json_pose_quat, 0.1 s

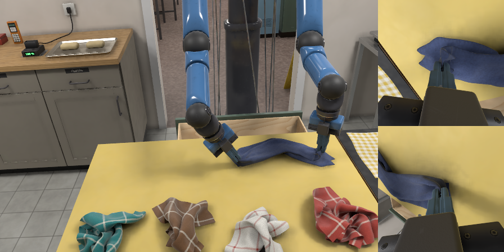R 595 -112 839, -16 51 -85, 36 -77 -53, 3. L 580 177 847, 0 0 -100, -53 -85 0, 3. Base. Camera 1492 -210 1547, -84 -4 -54, -1 100 -7
{"right": {"position": [0.595, -0.112, 0.839], "rotation": [0.275, -0.940, -0.200, 0.025], "gripper": 0.003}, "left": {"position": [0.580, 0.177, 0.847], "rotation": [0.002, -0.961, 0.276, -0.001], "gripper": 0.003}, "base": [0.000, 0.000, 0.000]}

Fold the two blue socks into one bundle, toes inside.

{"right": {"position": [0.588, -0.112, 0.857], "rotation": [0.278, -0.940, -0.198, 0.015], "gripper": 0.000}, "left": {"position": [0.574, 0.178, 0.863], "rotation": [-0.003, -0.961, 0.276, -0.016], "gripper": 0.000}}
